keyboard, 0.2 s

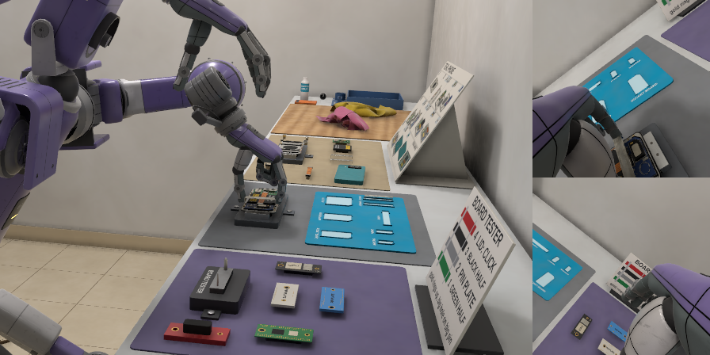R -61 113 927, 0 100 0, 100 0 -6, 96, tips 15 -12 123, 21 106 124, 4 106 125, -13 107 122. L 4 350 1172, 2 100 0, -99 2 13, 35, tips 15 -13 124, 14 -80 125, 6 -45 63, -10 -43 57. Base. Camera 396, 1 26 97, 100 -4 0

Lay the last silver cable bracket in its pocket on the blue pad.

L> r6 x15
